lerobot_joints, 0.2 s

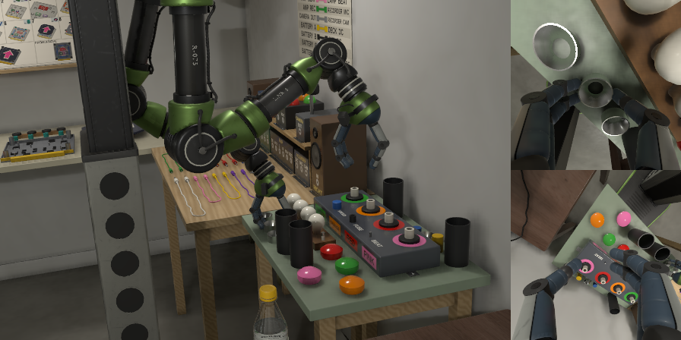R joints -8 -11 131 -31 -93 -136, 408 -233 298, 0 0 -100, -70 71 0, 40, tips 0 -29 146, 12 28 147, -12 28 147. L joints -7 -26 95 35 -40 123, 307 154 21, 0 0 -100, 75 -67 0, 41, tips 0 30 145, 12 -29 146, -12 -27 146. Torso joints 816. Base. Camera -149 -1471 713, 24 92 -30, 96 -27 -6
{"right_j1.pos": -7.9, "right_j2.pos": -11.3, "right_j3.pos": 131.4, "right_j4.pos": -31.0, "right_j5.pos": -92.7, "right_j6.pos": -136.1, "right_grip.pos": 32, "right_thumb_x.pos": 0.0, "right_thumb_y.pos": -29.2, "right_thumb_z.pos": 145.6, "right_index_x.pos": 11.5, "right_index_y.pos": 27.9, "right_index_z.pos": 146.7, "right_middle_x.pos": -11.5, "right_middle_y.pos": 27.9, "right_middle_z.pos": 146.7, "left_j1.pos": -6.8, "left_j2.pos": -26.0, "left_j3.pos": 94.7, "left_j4.pos": 35.1, "left_j5.pos": -39.8, "left_j6.pos": 123.3, "left_grip.pos": 32, "left_thumb_x.pos": 0.0, "left_thumb_y.pos": 29.5, "left_thumb_z.pos": 145.0, "left_index_x.pos": 11.5, "left_index_y.pos": -29.0, "left_index_z.pos": 146.3, "left_middle_x.pos": -11.5, "left_middle_y.pos": -27.1, "left_middle_z.pos": 146.5, "t1.pos": 815.9, "forward.pos": 0.0, "left.pos": 0.0, "turn_left.pos": 0.0}

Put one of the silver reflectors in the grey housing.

{"right_j1.pos": -7.9, "right_j2.pos": -11.3, "right_j3.pos": 131.4, "right_j4.pos": -31.0, "right_j5.pos": -92.7, "right_j6.pos": -136.1, "right_grip.pos": 32, "right_thumb_x.pos": 0.0, "right_thumb_y.pos": -29.4, "right_thumb_z.pos": 145.6, "right_index_x.pos": 11.5, "right_index_y.pos": 28.3, "right_index_z.pos": 146.8, "right_middle_x.pos": -11.5, "right_middle_y.pos": 28.3, "right_middle_z.pos": 146.8, "left_j1.pos": -6.1, "left_j2.pos": -26.9, "left_j3.pos": 99.7, "left_j4.pos": 34.3, "left_j5.pos": -44.1, "left_j6.pos": 124.8, "left_grip.pos": 20, "left_thumb_x.pos": 0.0, "left_thumb_y.pos": 21.6, "left_thumb_z.pos": 143.0, "left_index_x.pos": 11.5, "left_index_y.pos": -23.0, "left_index_z.pos": 144.8, "left_middle_x.pos": -11.5, "left_middle_y.pos": -21.3, "left_middle_z.pos": 145.2, "t1.pos": 815.9, "forward.pos": -0.1, "left.pos": 0.0, "turn_left.pos": 0.0}
